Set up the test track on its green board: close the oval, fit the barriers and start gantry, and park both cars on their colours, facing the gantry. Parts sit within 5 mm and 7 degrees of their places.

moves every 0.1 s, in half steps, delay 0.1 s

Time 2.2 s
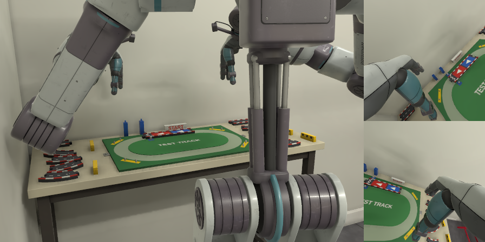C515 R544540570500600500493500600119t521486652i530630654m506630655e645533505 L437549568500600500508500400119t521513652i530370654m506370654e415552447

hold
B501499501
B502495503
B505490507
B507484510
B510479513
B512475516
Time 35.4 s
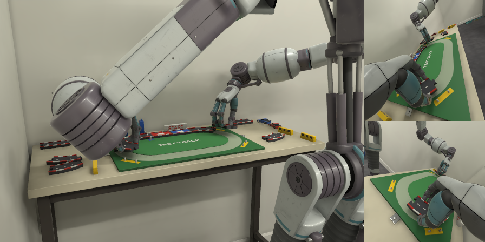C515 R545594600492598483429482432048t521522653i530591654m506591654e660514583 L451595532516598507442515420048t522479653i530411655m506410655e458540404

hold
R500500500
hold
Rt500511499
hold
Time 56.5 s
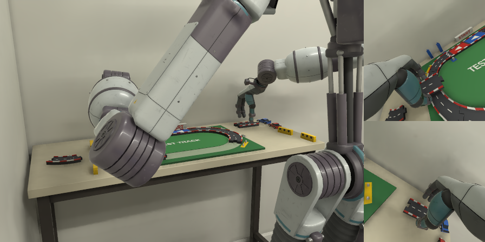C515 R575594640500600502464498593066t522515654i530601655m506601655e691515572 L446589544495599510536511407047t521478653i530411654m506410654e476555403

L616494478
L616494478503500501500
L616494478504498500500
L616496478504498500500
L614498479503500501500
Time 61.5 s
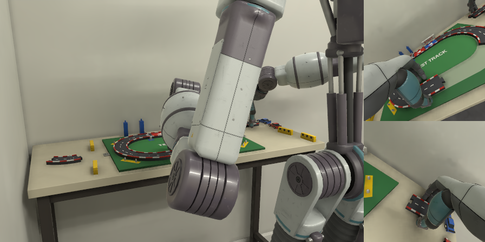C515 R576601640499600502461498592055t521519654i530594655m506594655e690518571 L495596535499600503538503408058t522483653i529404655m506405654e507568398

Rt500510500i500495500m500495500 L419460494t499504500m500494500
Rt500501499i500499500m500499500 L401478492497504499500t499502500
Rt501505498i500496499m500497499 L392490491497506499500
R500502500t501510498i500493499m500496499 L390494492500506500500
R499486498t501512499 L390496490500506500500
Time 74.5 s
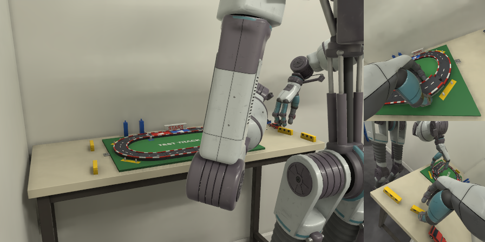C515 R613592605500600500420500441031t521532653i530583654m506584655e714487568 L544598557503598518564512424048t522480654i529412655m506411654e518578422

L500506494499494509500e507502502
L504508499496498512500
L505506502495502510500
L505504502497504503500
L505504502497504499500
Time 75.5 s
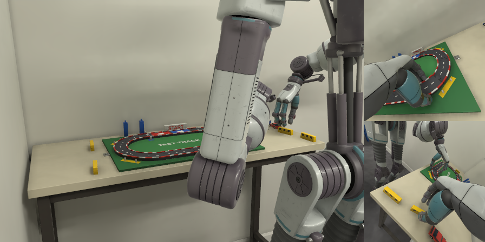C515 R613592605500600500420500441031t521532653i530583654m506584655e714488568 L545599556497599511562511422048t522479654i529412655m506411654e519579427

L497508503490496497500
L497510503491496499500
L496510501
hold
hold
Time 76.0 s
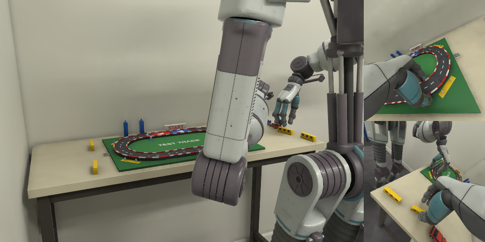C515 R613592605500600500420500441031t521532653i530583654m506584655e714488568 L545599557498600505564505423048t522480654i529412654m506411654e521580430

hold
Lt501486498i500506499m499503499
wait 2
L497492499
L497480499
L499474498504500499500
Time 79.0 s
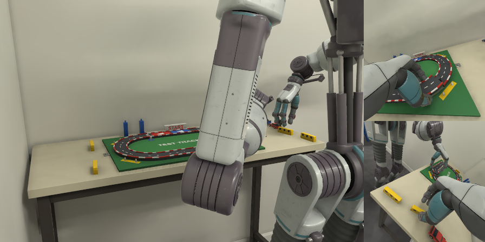C515 R613592605500600500420500441031t521532653i530583654m506584655e714487568 L544598556506595530563520425048t522479653i529411655m505410654e514576415

L495502504495502493500
L497502503497502493500t499487498m500505499
L498502501497500493500
L497504497500496496500
L496502491501492502500
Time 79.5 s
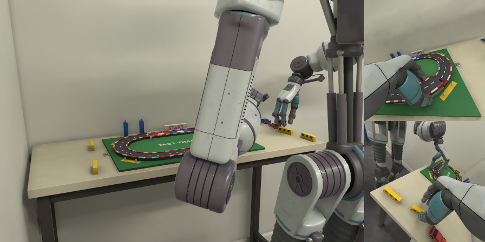C515 R613592605500600500420500441031t521532653i530583654m506584655e714487568 L543598556511595528564514425048t522479653i529411655m505411654e512576416

L499504492499492509500
L504504499496496512500
L506506504495502510500
L508504505496506506500
L508504504496508501500
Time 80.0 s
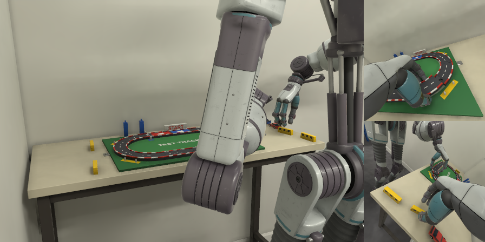C515 R613592605500600500420500441031t521532653i530583654m506584655e714487568 L544599555504597526564517425048t520479653i529411655m505410655e515577417

L505506502497508499500
L503506501495506498500
L503506501493504498500t502488499i501508499
L501506504490502497500
L500508504490498495500
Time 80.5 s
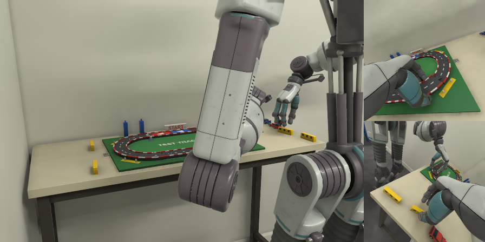C515 R613592605500600500420500441031t521532653i530583654m506584655e714488568 L544599556506598520562512422048t521479653i530411655m505410655e514577420

L498508505490496497500
L498506505491496499500
hold
hold
L500504500
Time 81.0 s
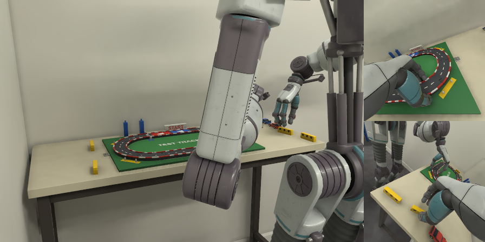C515 R613592605500600500420500441031t521532653i530583654m506584655e714488568 L544600556507599515564507423048t521480654i530412655m505411654e516578424

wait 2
Lt501493499i500503499m500502499
Lt499500500i500501500m500501500
L500502500t500501500i500499500m500499500
Lt500501500
Lt500501500i500499500m500499500
L500500500t500501500i500499500m500498500
L500490500t500505500i500495500m500494500e494500507
L500478500t500508500i500489500m500489500e495500510
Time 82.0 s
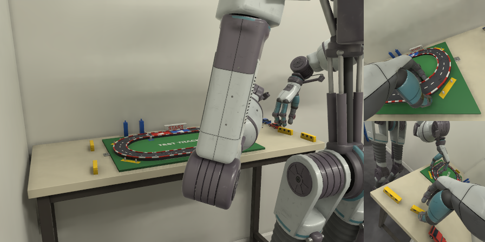C515 R613592605500600500420500441031t521532653i530583654m506584655e714488568 L544599556507599515564507423055t521483653i530408655m505407654e515578424

L500470500t500504500i500492500m500493500e498502511
L500472500t501500500e502502510
Lt500497500e500500506
L500494500t500497500
hold
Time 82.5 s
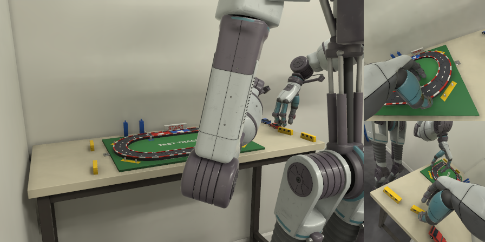C515 R613592605500600501420500441031t521532653i530583654m506584655e714487568 L544594557507599515564507423064t521485653i530400655m505400654e515578426

hold
hold
L501500504499510503500t500503500i500497500m500497500
L504500509498522505500
L506500515496538508500
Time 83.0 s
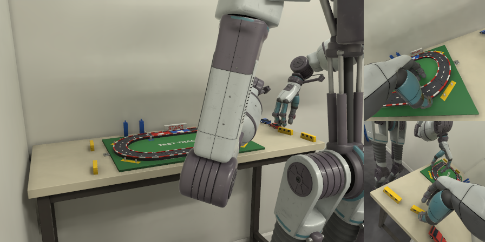C515 R613592605500600500420500441031t521532653i530583654m506584655e714488568 L544594557506599513558507419068t521486653i530398655m505398654e512578427

L510500520496550508500
L510500522495560508500e399468538
L511500524493566509500
L512498526493568509500
L514500525494568507500
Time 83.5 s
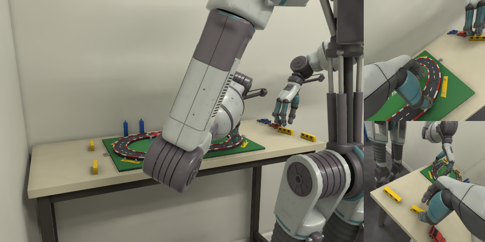C515 R613592605500600500420500441031t521532653i530583654m506584655e714487568 L547594562502600506510506401069t521487653i530397655m505397654e490570438

L512498526493566503500
L510498522492560501500
L506500517494546500500
L507504512496534500500
L507510506497520499500
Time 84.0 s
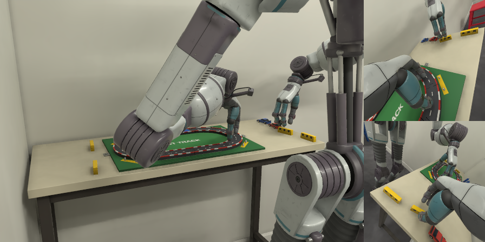C515 R613592605500600500420500441031t521532653i530583654m506584655e714488568 L549595567500600500465500406069t521487653i530397655m505397654e474561451

L503516503497510499500
L500522500
L500522500
L500522500
L499526498
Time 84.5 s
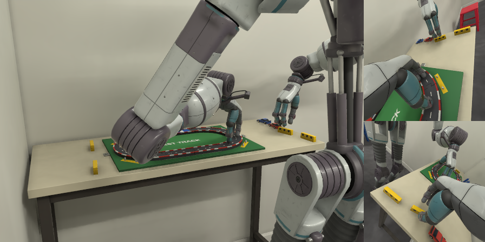C515 R613592605500600500420500441031t521532653i530583654m506584655e714487568 L549598567500600500461500408068t521487653i530397655m505399653e474560451

L497526499m501497502
L496524500
L494524500t500501500m501496503
L494524500
L494524500m500494504
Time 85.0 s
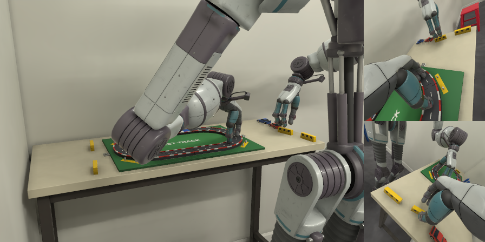C515 R613593604500600500420500441031t521532653i530583654m506584655e714488568 L549598568500600501461501408069t522488653i530397655m507400653e474560451

hold
L493512498m499493504
L493500498m499492504
L494482500m499492504
L497468503m499493502
L499462503m500500499
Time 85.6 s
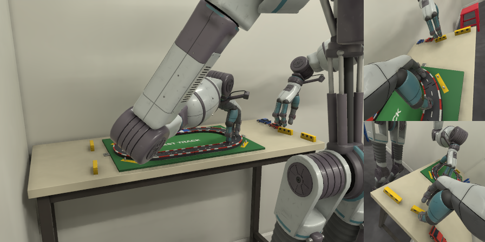C515 R613592605500600500420500441031t521532653i530583654m506584655e714488568 L548596567500600500461500408073t521488653i530397655m506392657e473560452

L503470501m500504498
L501486497t500499500m500505498
L500496500500500500500
hold
L500502500
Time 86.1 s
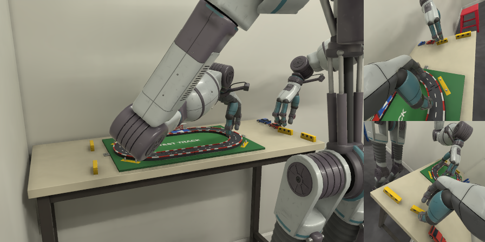C515 R613592605500600500420500441031t521532653i530583654m506584655e714487568 L548591568500600499461499408070t521487653i530397655m506396655e472559454

hold
hold
hold
L486492492500492500500t500499500i500501500m500502500
L471484485500484500500t500495500i500505500m500505500
L445482472500472500500t500492500i500508500m500509500
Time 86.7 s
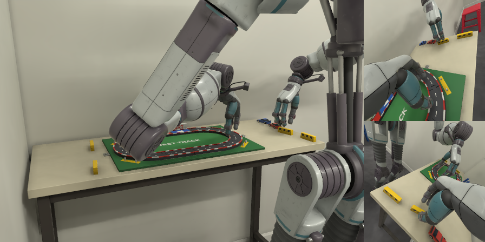C515 R613592605500600500420500441031t521532653i530583654m506584655e714487568 L546589567500600499466499406067t521486653i530399655m506399655e471559452

L425490460500460500500t500490500i500510500m500510500e480490435
L408496449500452500500t500489500i500511500m500511500
L401498447499448503500t500490500i500511500m500511500
L398496449499446503500t500491500i500506500m500506500
L399498448499444503500t500497500i500504500m500504500
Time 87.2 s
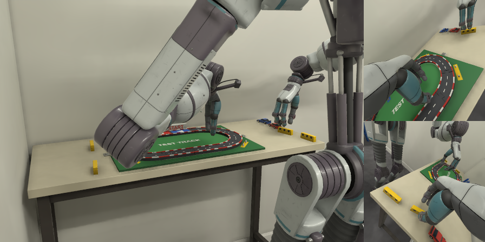C515 R613592605500600501420500441031t521532653i530583654m506584655e714487568 L523587555501600499506499400036t522471653i530415655m506415655e467556432

L399498446499444503500t500497500
L399498446499446503500t500498499i500504499m500502499
L399498446499446503500t500499500i500501500m500501500
L399500446499446503500t500499500e504488441
L399500446499444503500i500499500e506488447
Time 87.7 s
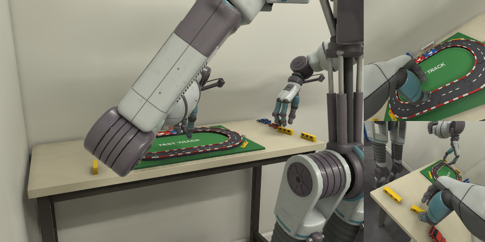C515 R613592605500600500420500441031t521532653i530583654m506584655e714488568 L498586542501600499551499414031t522468653i530417655m506417655e467553414

L398498449499444503500e508492454
L398498449499446503500e513496461
L399500446499446503500e515498465
L399498446499444503500e515502473
L399496448499444503500e518504480
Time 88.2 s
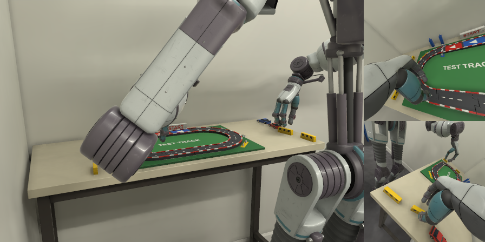C515 R613592605500600501420500441031t521532653i530583654m506584655e714488568 L472585529501600500585499448030t522467653i530417655m506417655e470551403

L399500448497446503500e519508487
L399498448497446503500e516510492
L401502445498444501500e516512498
L399500448498444501500e514512503
L400500450499446503500e512512510
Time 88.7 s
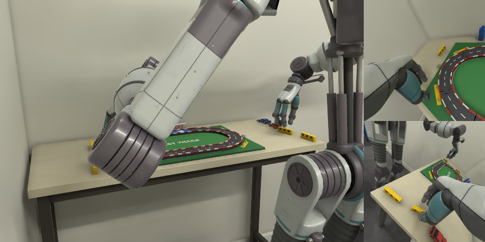C515 R613592605500600500420500441031t521532653i530583654m506584655e714488568 L446585516501600500600499493030t522467653i530417655m506417655e474553400

L405508452497450503500e512514515
L422526457496456501500e513516512
L439534469498466501500e513514512
L466542483498480501500e513512506
L485538493
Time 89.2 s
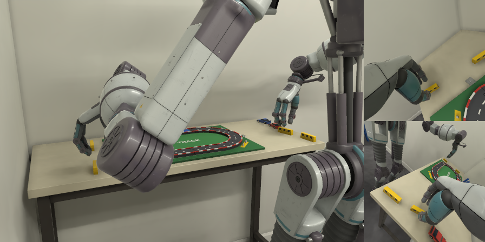C515 R613592605500600500420500441031t521532653i530583654m506584655e714487568 L428590506500600499597500526030t522467653i530417655m506417655e478556402

L497524499
hold
hold
hold
hold
hold
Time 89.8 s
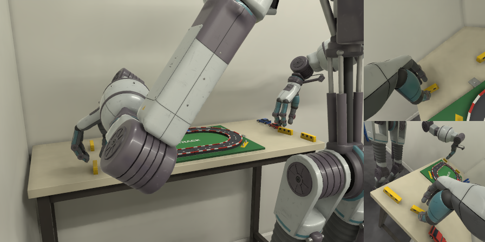C515 R613592605500600500420500441031t521532653i530583654m506584655e714487568 L428593506500600499596501526030t522467653i530417655m506417655e479557402

hold
L500512500
L501524502502498499500
L501532502
L501530502t500498500i500501500m500502500
L500520500t500495500i500505500m500506500
hold
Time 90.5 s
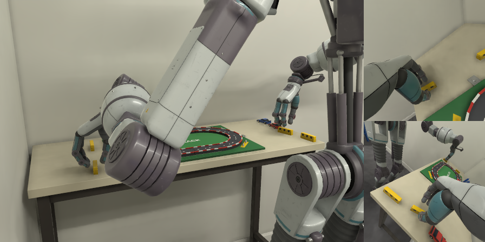C515 R613592605500600500420500441031t521532653i530583654m506584655e714487568 L428599506500600499596500527028t522466653i530418655m506418655e481558402

L500502500t499495500i500505500m500506500
Lt499496500i500505500m500506500
Lt500496500i500505500m500506500
Lt500495500i500505500m500506500
Lt500495500i500505500m500506500
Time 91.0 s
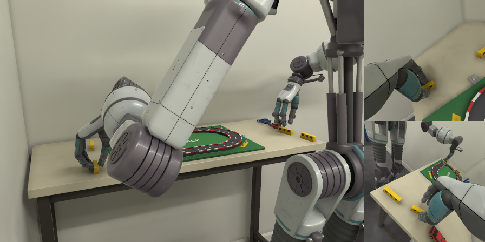C515 R613592605500600500420500441031t521532653i530583654m506584655e714487568 L428600506500600500596500527012t521460653i530426655m506428655e481558402

L500496500t500497499i500502499m500502499
L500482500t501489496i500506497m500503497
L504462505500502500500t502482494i499510496m501505497e484490502
L518442521500512500500t502481494i499511496m501506497e475486507
L539436541500524500500i499512496m501507497e471486515
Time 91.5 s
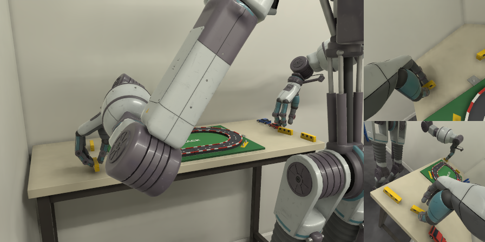C515 R613592605500600500420500441031t521532653i530583654m506584655e714487568 L429595507500600500597500526009t522457653i530428654m506429655e479557403

L561452560500534500500i500512496e474492521
L575470575500542500500e476494526
L582486582499548498500m500507497e480498531
L583492584499550498500e481498535
L582498582501550497500e484500538
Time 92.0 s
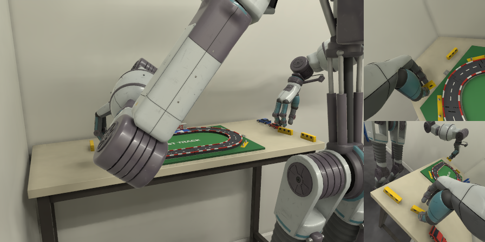C515 R613592605500600501420500441031t521532653i530583654m506584655e714487568 L446586524499600499600501492009t522457653i530428654m506429655e473555410

L583500584502548499500e488502541
L583500584502548499500e490504547
L583498586501548497500e489504551
L585500584501550497500
L583498586501550497500
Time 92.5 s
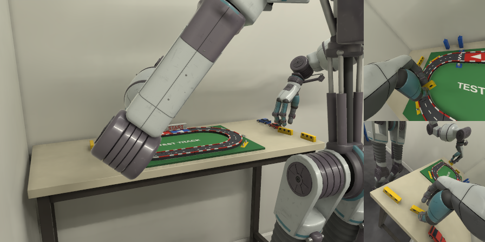C515 R613593605500600500420500441031t521532653i530583654m506584655e714488568 L467586545499600498588500452009t522457653i530428654m506429655e469556423

L583500584501550497500
L583500584501548497500
L585498586503548497500e497504565
L585498586503550497500
L583498586501550497500
